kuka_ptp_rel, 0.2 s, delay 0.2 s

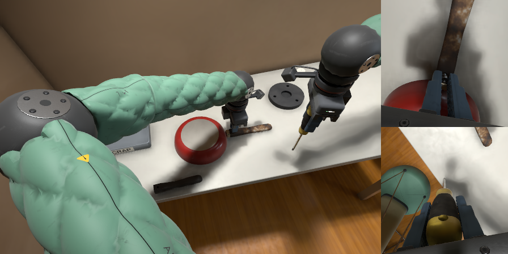R joints 95 44 -90 131 -85 90 -145, 558 -100 242, 0 0 -100, 79 -61 0, 33. L joints 103 20 -123 100 98 -60 -33, 747 -9 50, 0 0 -100, -96 29 0, 10. Torso joints 725. Base. Camera 371 284 716, 56 -19 -81, -44 -89 -10

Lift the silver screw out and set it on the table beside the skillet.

R: PTP_REL {A1 0.16, A2 0.01, A3 0.11, A4 -0.06, A5 0.25, A6 0.09, A7 -0.06}
R: GRIP(0.0)
L: PTP_REL {A1 0.11, A2 -0.41, A3 0.75, A4 -1.23, A5 0.93, A6 -0.86, A7 -0.97}
L: GRIP(0.4)
SET_torso({t1 -2.4})
